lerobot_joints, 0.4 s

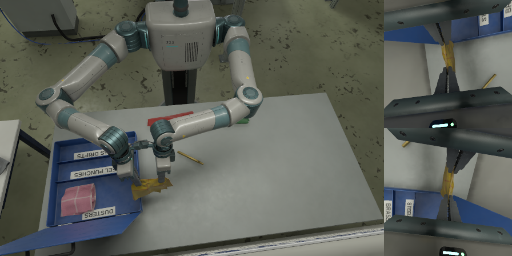R joints 89 45 -75 98 82 -88 -42, 700 -244 1109, 30 13 -95, 95 5 31, 3. L joints 95 -1 -85 74 78 -85 -12, 697 -151 1109, 31 -12 -94, -95 -6 -31, 4. Torso joints 758. Base. Camera 953 -94 2045, -44 9 -89, 13 99 4
{"right_j1.pos": 88.8, "right_j2.pos": 44.6, "right_j3.pos": -75.0, "right_j4.pos": 98.2, "right_j5.pos": 81.5, "right_j6.pos": -87.6, "right_j7.pos": -41.7, "right_grip.pos": 3, "left_j1.pos": 95.4, "left_j2.pos": -1.2, "left_j3.pos": -84.8, "left_j4.pos": 74.0, "left_j5.pos": 77.6, "left_j6.pos": -84.9, "left_j7.pos": -12.4, "left_grip.pos": 3, "t1.pos": 757.8, "forward.pos": 0.0, "left.pos": 0.0, "turn_left.pos": 0.0}

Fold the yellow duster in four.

{"right_j1.pos": 88.8, "right_j2.pos": 44.9, "right_j3.pos": -75.0, "right_j4.pos": 98.3, "right_j5.pos": 81.4, "right_j6.pos": -87.6, "right_j7.pos": -41.8, "right_grip.pos": 0, "left_j1.pos": 95.5, "left_j2.pos": -1.5, "left_j3.pos": -84.9, "left_j4.pos": 73.7, "left_j5.pos": 77.4, "left_j6.pos": -85.0, "left_j7.pos": -12.4, "left_grip.pos": 0, "t1.pos": 757.8, "forward.pos": 0.0, "left.pos": -4.0, "turn_left.pos": 0.0}
